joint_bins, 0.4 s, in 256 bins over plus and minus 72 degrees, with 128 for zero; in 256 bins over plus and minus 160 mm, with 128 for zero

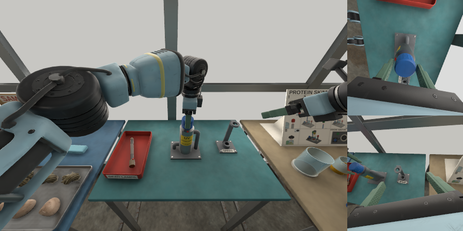R joints 97 72 -42 118 -100 77 23, 538 -341 289, 66 24 -72, 35 -94 0, 110. L joints 135 -7 -104 49 -69 88 138, 594 -47 201, 2 0 -100, 99 -10 2, 60. Torso joints 385. Base. Head 2 36. Camera 210 2 503, 81 2 -59, 3 -100 0

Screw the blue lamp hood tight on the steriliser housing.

128 128 128 128 128 128 128 255 129 128 126 128 129 127 155 139 128 128 128 128 128 128
